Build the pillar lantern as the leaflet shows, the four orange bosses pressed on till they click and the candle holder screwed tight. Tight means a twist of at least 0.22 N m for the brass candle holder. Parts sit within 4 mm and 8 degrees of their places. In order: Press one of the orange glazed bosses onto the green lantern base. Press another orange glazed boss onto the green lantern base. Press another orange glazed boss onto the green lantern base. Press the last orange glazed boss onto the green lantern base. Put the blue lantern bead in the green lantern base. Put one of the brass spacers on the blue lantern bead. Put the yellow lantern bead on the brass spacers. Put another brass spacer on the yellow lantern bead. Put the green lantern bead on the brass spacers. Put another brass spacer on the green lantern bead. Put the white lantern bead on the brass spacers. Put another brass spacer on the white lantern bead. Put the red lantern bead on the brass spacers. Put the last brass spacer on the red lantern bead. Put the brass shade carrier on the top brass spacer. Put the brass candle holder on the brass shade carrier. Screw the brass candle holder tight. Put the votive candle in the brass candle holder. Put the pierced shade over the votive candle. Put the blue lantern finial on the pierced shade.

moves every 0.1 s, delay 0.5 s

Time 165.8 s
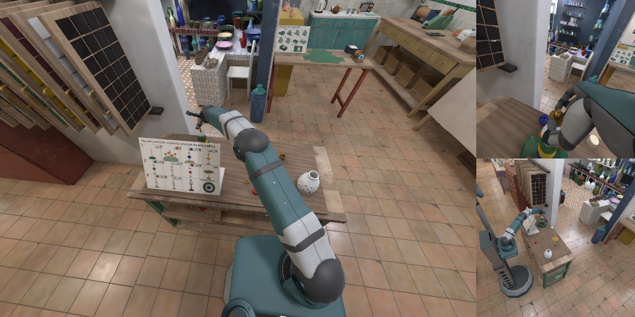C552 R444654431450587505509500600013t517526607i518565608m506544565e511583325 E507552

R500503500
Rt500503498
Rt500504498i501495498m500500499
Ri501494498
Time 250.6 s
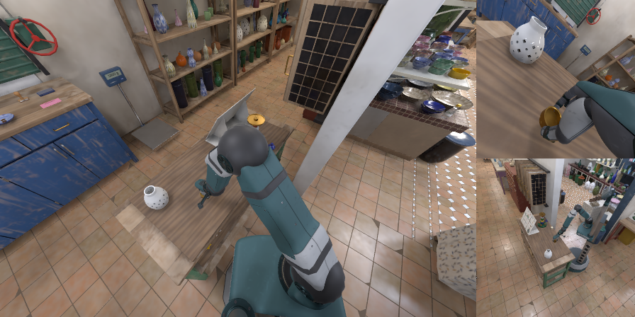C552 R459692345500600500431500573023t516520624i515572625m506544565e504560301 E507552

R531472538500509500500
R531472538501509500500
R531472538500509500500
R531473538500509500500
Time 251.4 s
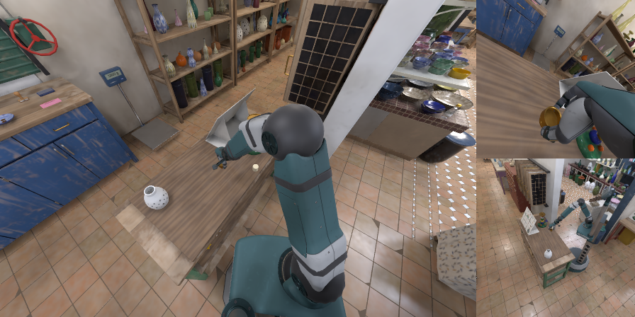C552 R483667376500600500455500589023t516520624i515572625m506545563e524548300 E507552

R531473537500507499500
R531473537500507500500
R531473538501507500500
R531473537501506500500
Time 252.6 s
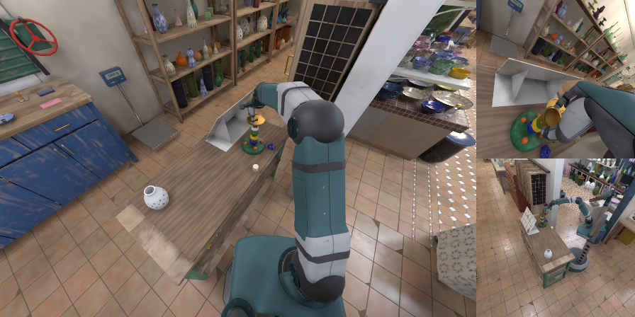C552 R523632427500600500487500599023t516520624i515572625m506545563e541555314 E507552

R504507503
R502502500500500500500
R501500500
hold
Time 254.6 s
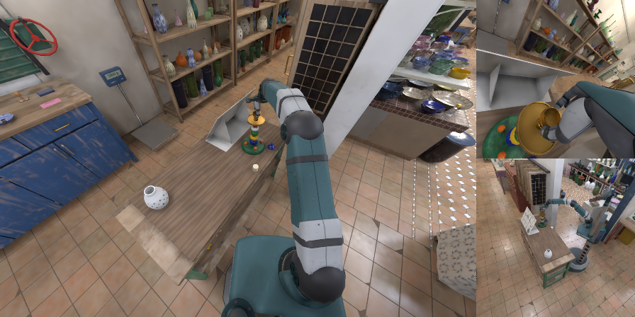C552 R528640442500600500492500600023t515520624i515572625m506545563e542570327 E507552

Rt498496500i502504500m500500503
Rt491498500i508502500m500500503
Rt484502500i515497500
Rt482507500i517493500m500500502
Rt488509500i512492500
Rt497510500i503491499
Rt506512500i496489498m500500501
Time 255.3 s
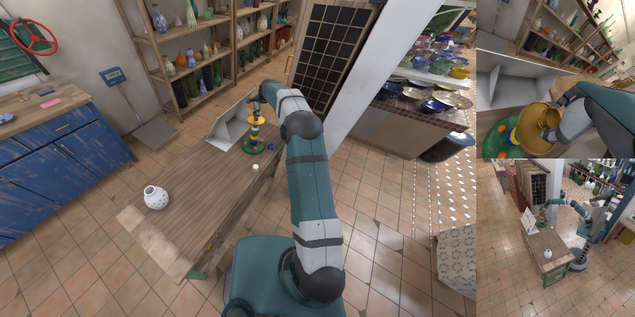C552 R528640442500600500492500600028t514517624i517576625m506545566e542570327 E507552

Rt509513500i493488498
R500500500t510509500i494491498m500500501
Rt510508500i493492498
Rt512508499i493492497
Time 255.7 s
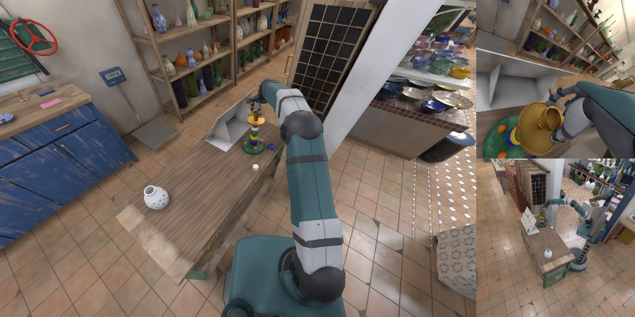C552 R528640442500600500492500600018t495524624i535569626m506544568e542570327 E507552

Rt513508498i491493497m500500501
Rt514509498i491493497
Rt514510498i490492498
Rt514512498i491490498
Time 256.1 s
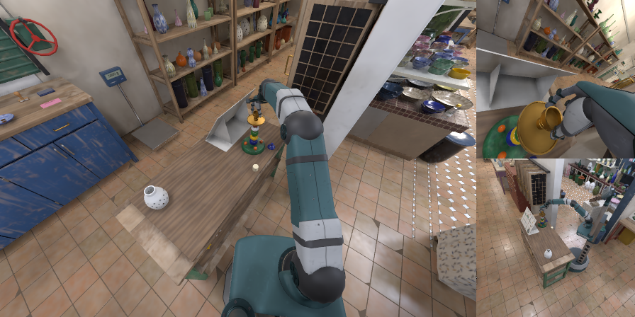C552 R528640442500600500492500600014t497526625i533565625m506544569e542570327 E507552

Rt512513497i492489497
Rt510514497i496488497
Rt504500499i497501500
Rt502497499i499504500
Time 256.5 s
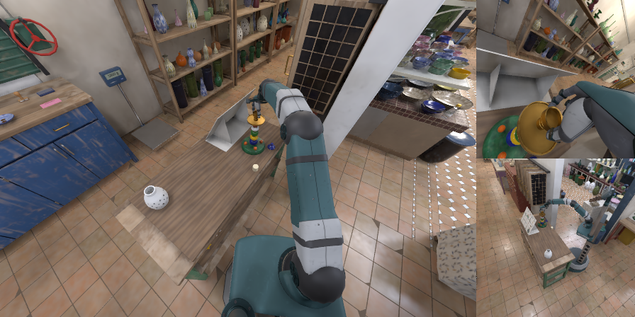C552 R528640442500600500492500600021t505521625i525570625m506544570e542570327 E507552

Rt500496500i499504500
Rt495497500i505502500
Rt486501500i513499500
Rt480506500i519494500
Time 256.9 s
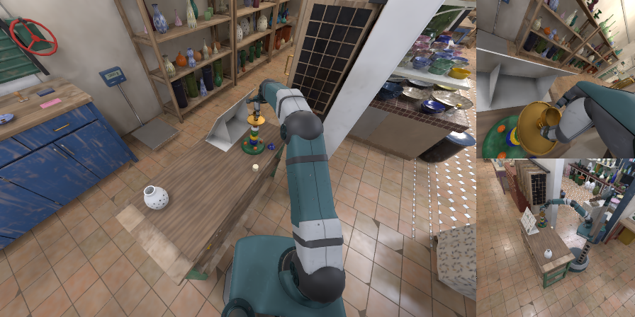C552 R528640442500600500491500600024t517520625i515573625m506544570e542570327 E507552

Rt482509500i517492500
Rt492510500i508491499
Rt502512500i498489499
Rt508513500i493487498
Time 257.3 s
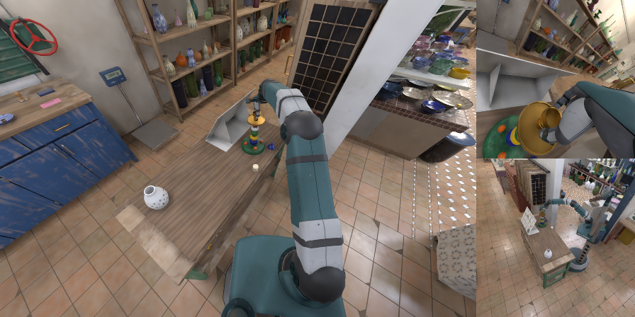C552 R528640442500600500492500600030t514516624i517577626m506544570e542570327 E507552

Rt510509500i493490498
Rt511508500
Rt511508499i493492497
Rt513508499i492492497
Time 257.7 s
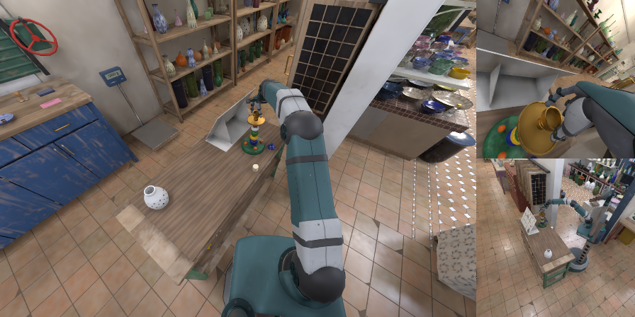C552 R528640442500600500492500600016t495525625i536567625m506544570e542570327 E507552

Rt514508498i491493497
Rt515509498i490492497
Rt515510498i490491498
Rt513512498i491489498
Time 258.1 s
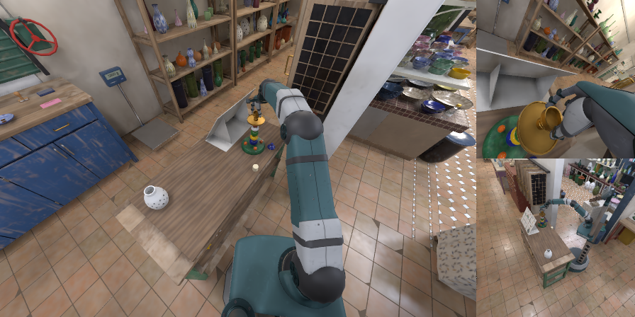C552 R528640442500600500492500600015t498525625i532566626m506544570e542570327 E507552

Rt511513497
Rt505501499i496500499
Rt502498499i498502499
Rt501496500i499504500
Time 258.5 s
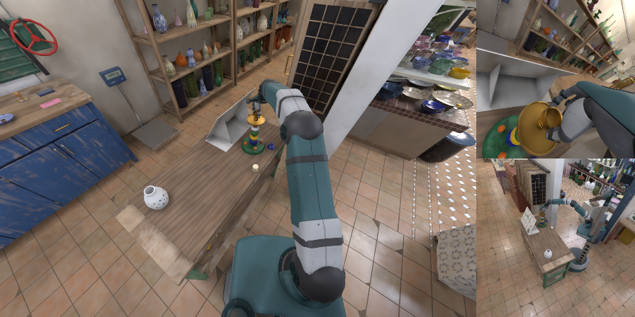C552 R528640442500600500492500600022t507521624i523571626m506544570e542570327 E507552

Rt497497500i502502500
Rt489499500i510500500
Rt481504500i517496500
Rt481508500i519492500
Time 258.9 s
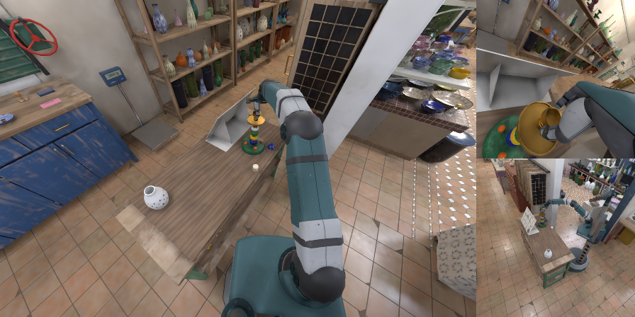C552 R528640442500600500491500600025t517519624i514574626m506544570e542570327 E507552

Rt488509500i512491500
Rt499511500i502490499
Rt506513500i494488498
Rt509513499i493488497
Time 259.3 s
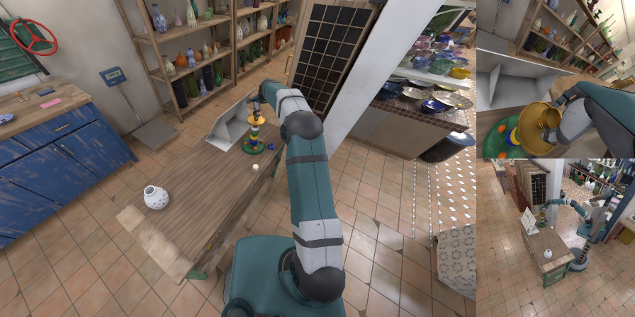C552 R528640442500600500492500600029t510516624i521576625m506544570e542570327 E507552

R500500500t511508500i494491498
Ri493492498
Rt512507500i492493498
Rt513508498i491493497
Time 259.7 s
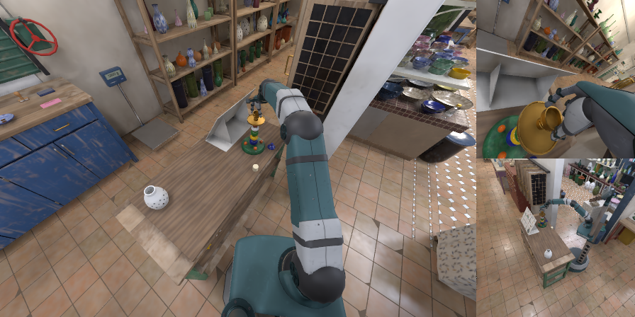C552 R528640442500600500492500600013t496527625i534565625m506544570e542570327 E507552

Rt514508498i490492497
Rt515509498i491491497
Rt514511497i491490497
Rt512512497i493489497
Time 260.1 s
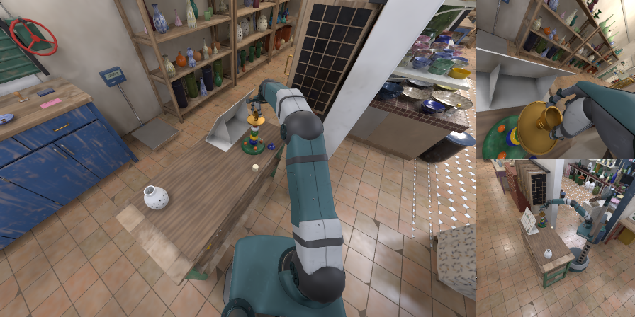C552 R528640442500600500492500600015t498526625i532566626m506544570e542570327 E507552

Rt510513497i496488498
Rt504499500i498501500
Rt502496500i499504500
R500500500500500500500t499496500i500504500
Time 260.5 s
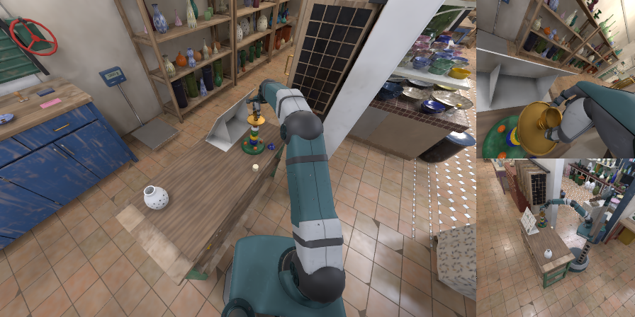C552 R528640442500600500492500600022t509521625i521571626m506544570e542570327 E507552

Rt493497500i507502500
R501500500t484501500i515498500
Rt480507500i519493500
Rt484510500i515491500
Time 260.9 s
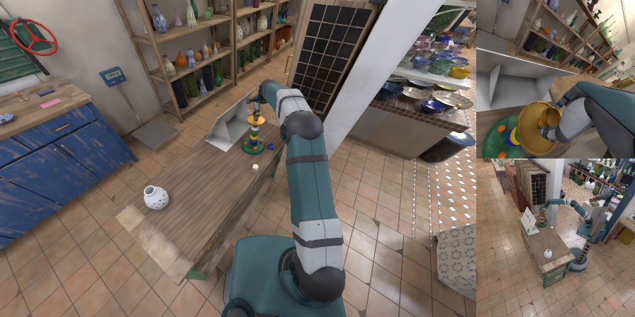C552 R528640442500600500491500600025t517519624i514574626m506544570e542570327 E507552

Rt494510500i506491500
Rt504512500i497489499
Rt509513499i493487497
Rt511509500i494491498
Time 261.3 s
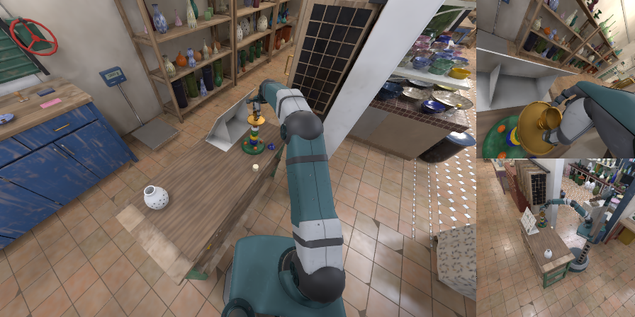C552 R528640442500600500491500600028t506517625i525576626m506544570e542570327 E507552

Ri493491498
Rt511507499i492492497
Rt512508499i491493497
Rt514508498i491492497
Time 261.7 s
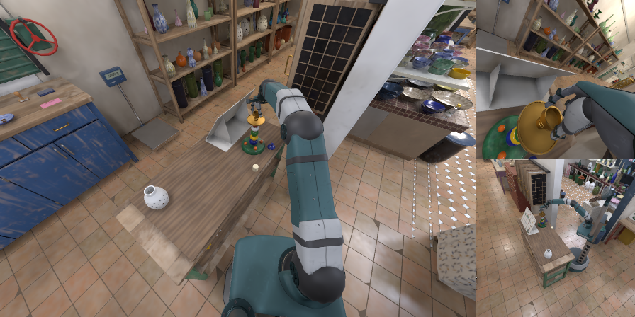C552 R528640442500600500492500600013t496527625i534565626m506544570e542570327 E507552

Rt514509498i491492497
Rt514511497i491491497
Rt512512497i492489497
Rt510513497
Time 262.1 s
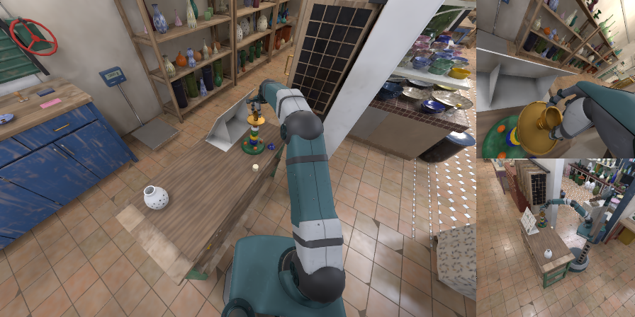C552 R528640442500600500492500600016t500525625i530567626m506544570e542570327 E507552

Rt505500500i497501500
Rt503497500i499503500
Rt501496500i499504500
Rt496497500i503503500
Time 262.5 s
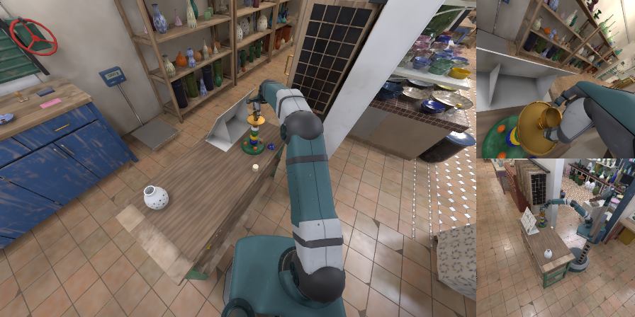C552 R528640442500600500491500600023t511520624i519572625m506544570e542570327 E507552

Rt487500500i511500500
Rt481505500i519495500
Rt481509500i518492500
Rt490510500i510491500
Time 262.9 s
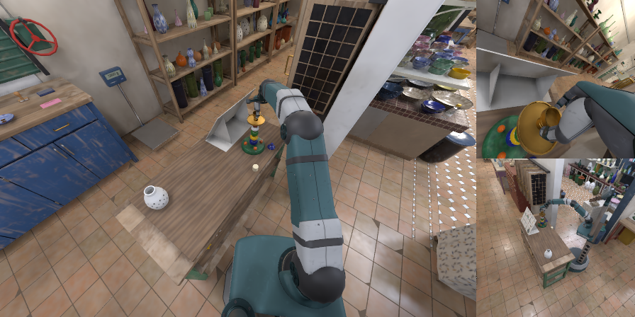C552 R528640442500600500491500600027t517518624i514575625m506544570e542570327 E507552

Rt500511500i500490499
Rt508513500i494488498
Rt509513499i493488497
Rt510508500i493491498
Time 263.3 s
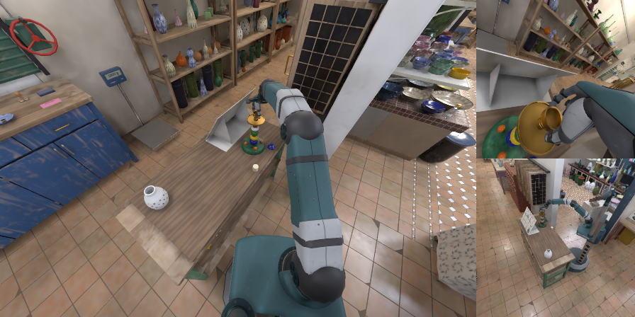C552 R528640442500600500492500600026t501519625i530574626m506544570e542570327 E507552

Rt511507500
Rt513507499i492492497
Rt514508498i491493497
Rt515509498i490493497
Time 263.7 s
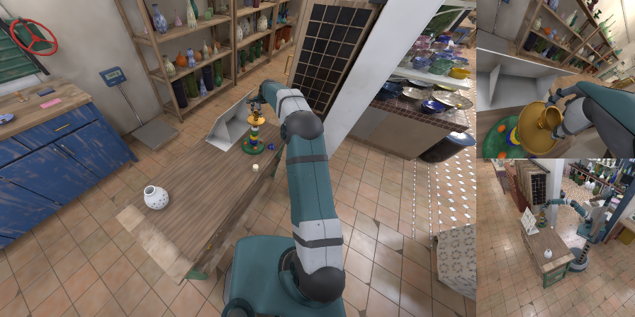C552 R528640442500600500492500600013t496527625i534565625m506544570e542570327 E507552

Rt514511497i490491497
Rt513512497i491490497
Rt511513497i493488497
Ri497488498
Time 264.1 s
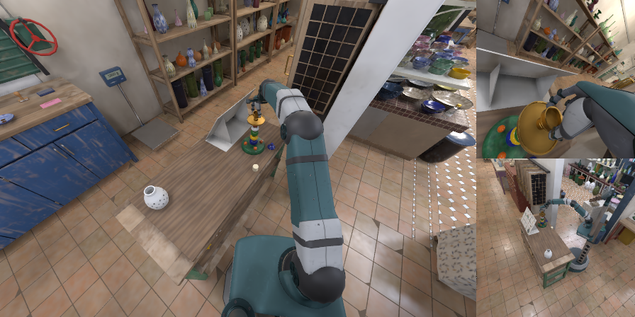C552 R528640442500600500491500600018t501523625i530567626m506544570e542570327 E507552

Rt503499500i498502500
Rt501496500i499504500
Rt499496500i501504500
Rt491498500i508501500
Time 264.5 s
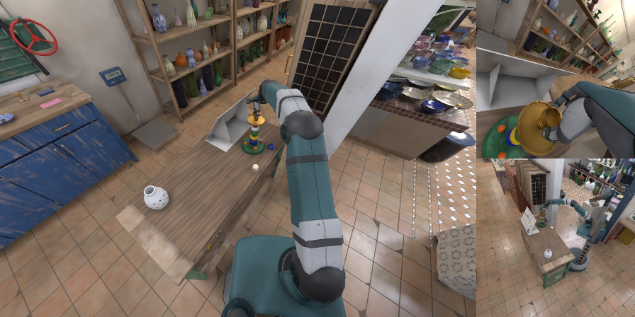C552 R528640442500600500491500600024t515520624i516572625m506544570e542570327 E507552

Rt483503500i516497500
Rt480508500i519493500
Rt486510500i513491500
Rt496511499i504490499
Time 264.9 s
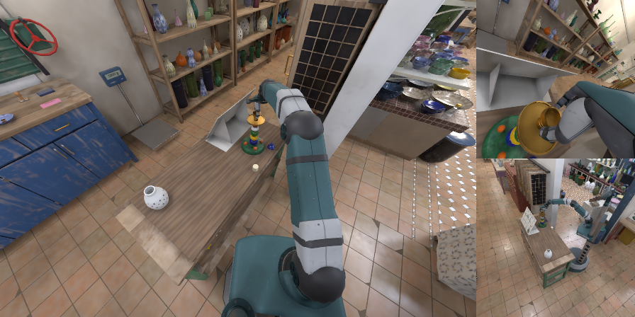C552 R528640442500600500491500600028t517517624i514576625m506544570e542570327 E507552

Rt505512499i496488498
Rt509513499i493488497
R500500500t510508500i493491498
Rt510508500
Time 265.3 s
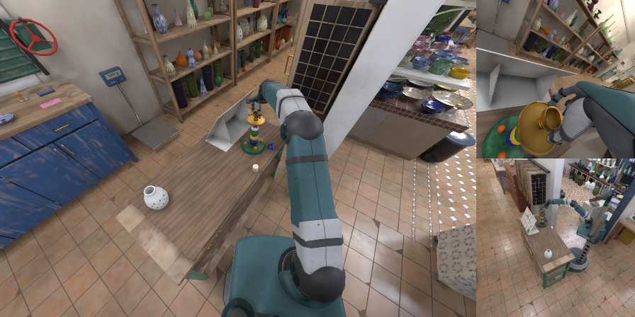C552 R528640442500600500492500600023t498520625i533572626m506544570e542570327 E507552

Rt511507500i492492498
Rt513507499i491492497
Rt514508498i490493497
Rt515509498i490492497
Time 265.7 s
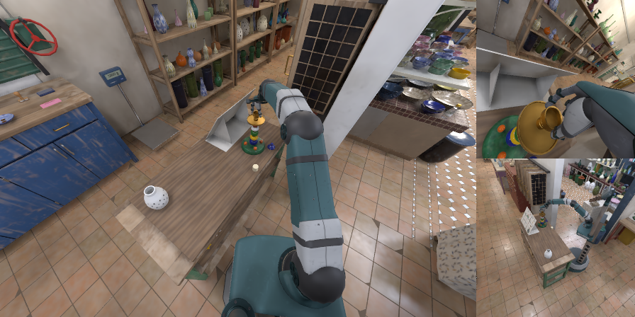C552 R528640442500600500492500600012t497527624i534565625m506544570e542570327 E507552

Rt515511498i491490498
Rt513512498i493489498
Rt511513497
Rt504500499i497500499
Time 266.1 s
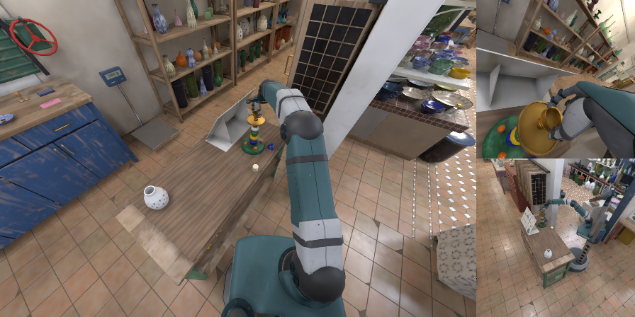C552 R528640442500600500491500600020t503522624i526570626m506544570e542570327 E507552

Rt502496500i498503500
Rt500496500i499503500
Rt494497500i505502500
Rt486501500i514499500
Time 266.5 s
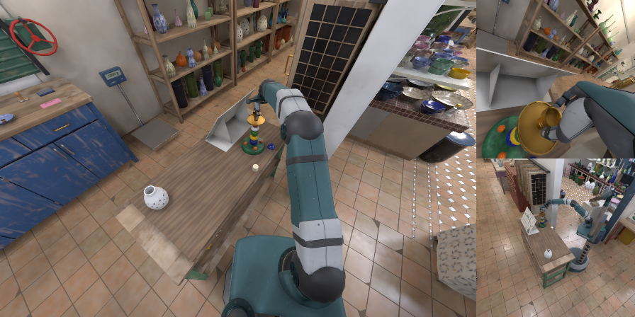C552 R528640442500600500491500600024t516520625i515573626m506544570e542570327 E507552

Rt480506500i519494500
Rt482509500i516492500
Rt492510499i507491499
Rt502512500i498489499
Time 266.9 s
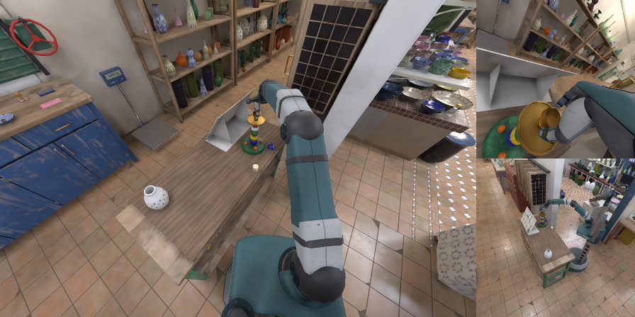C552 R528640442500600500491500600029t517517625i514576626m506544570e542570327 E507552

Rt508513500i493487498
Rt511509500
Ri494491498
Rt511507499i493492497
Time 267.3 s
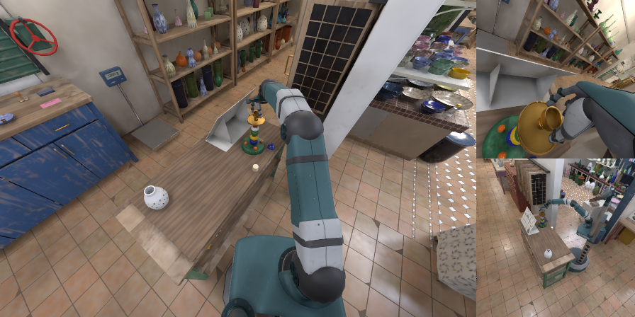C552 R528640442500600500492500600020t495522624i535570626m506544570e542570327 E507552

Rt512507499i492493497
Rt514508499i491493497
Rt514509498i490492497
Rt515510498i491491497
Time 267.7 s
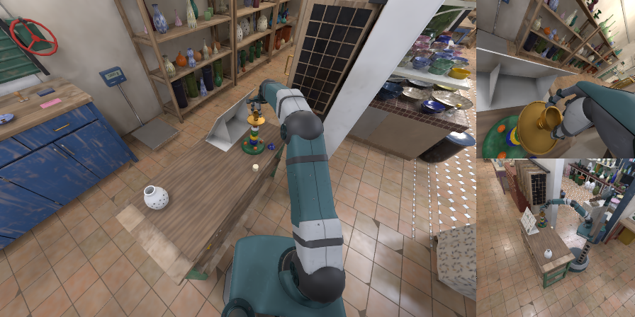C552 R528640442500600500492500600013t497527624i533565626m506544570e542570327 E507552

Rt513511497i492489497
Rt512512497
Rt506500500i496500500
Rt504498500i498503500
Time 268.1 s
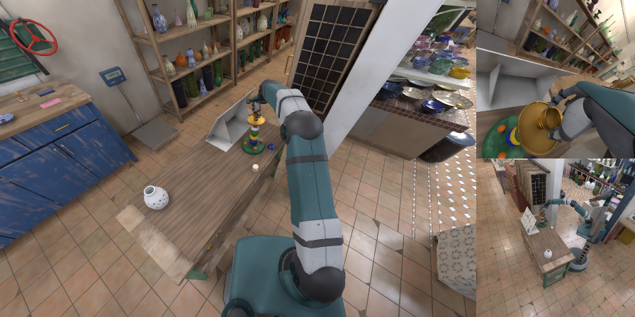C552 R528640442500600500491500600019t504523625i526570626m506544570e542570327 E507552

Rt502496500i499504500
Rt498497500i502503500
Rt489499500i510501500
Rt481504500i517496500
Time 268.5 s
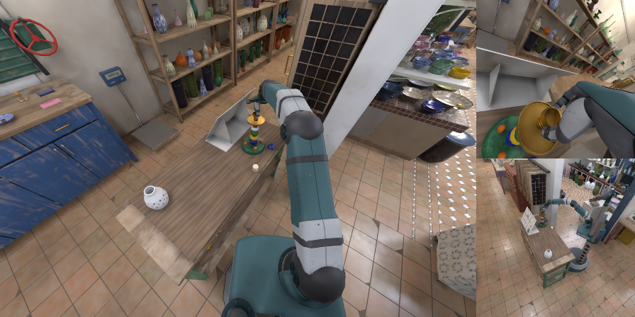C552 R528640442500600500491500600024t515520624i515572625m506544570e542570327 E507552

Rt480508500i518492500
Rt487509500i511491500
Rt498511499i502490499
Rt507513500i495488498
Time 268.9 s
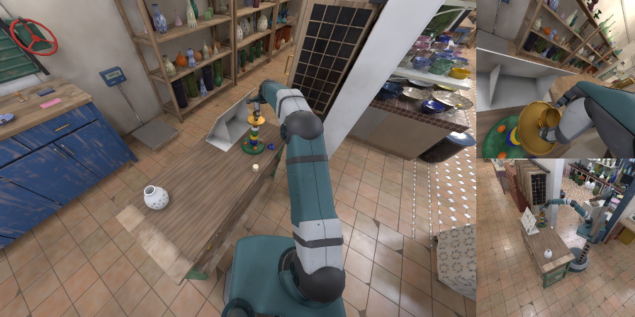C552 R528640442500600500491500600029t516516625i516577625m506544570e542570327 E507552

Rt509513499i493488497
Rt511508500i494491498
Rt511507500i493492498
Rt513507500i492492498
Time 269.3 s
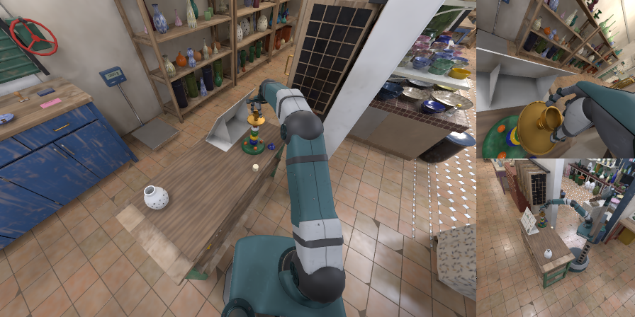C552 R528640442500600500492500600018t494524625i535568626m506544570e542570327 E507552

Rt513508499i491493497
Rt514509498i490492497
Rt514510498i490491497
Rt514511497i491490497
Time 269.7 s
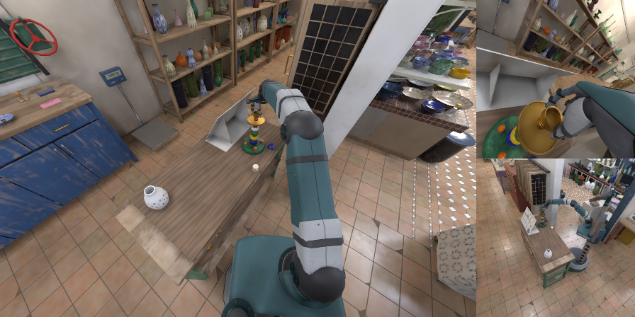C552 R528640442500600500492500600013t497527624i533565625m506544570e542570327 E507552

Rt512512497i493489497
Rt510513497i497488498
Rt504499499i498501500
Rt502496500i499504500
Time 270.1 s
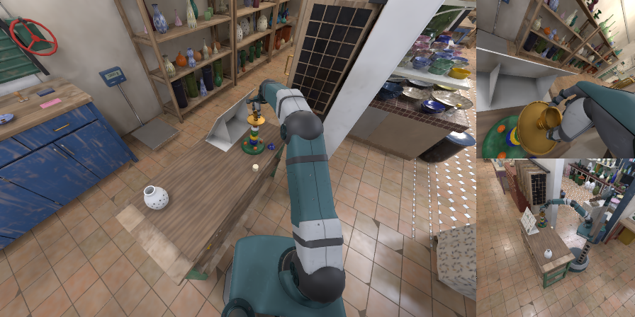C552 R528640442500600500491500600021t505522625i524571626m506544570e542570327 E507552

Rt499496500i500504500
Rt493498500i507502500
Rt484502500i515498500
Rt480507500i519493500
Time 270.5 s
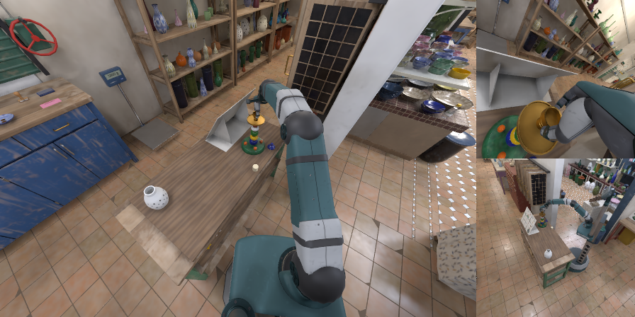C552 R528640442500600500491500600024t517520624i514573625m506544570e542570327 E507552

Rt484509500i515491500
Rt494510500i506491499
Rt504512500i497489499
Rt509513499i493488497
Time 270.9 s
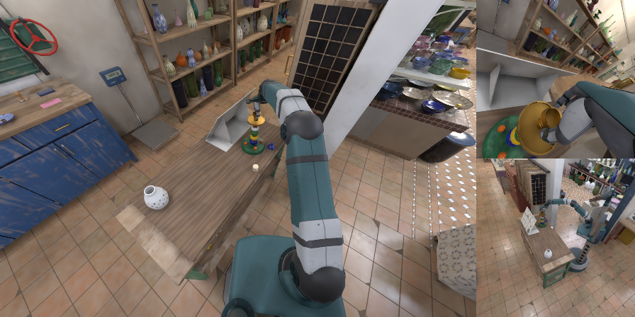C552 R528640442500600500491500600029t513516624i518577626m506544570e542570327 E507552

R500500500t510509500i493490498
Rt510508500i493491498
Rt512508500i493492498
Rt513508499i492492497
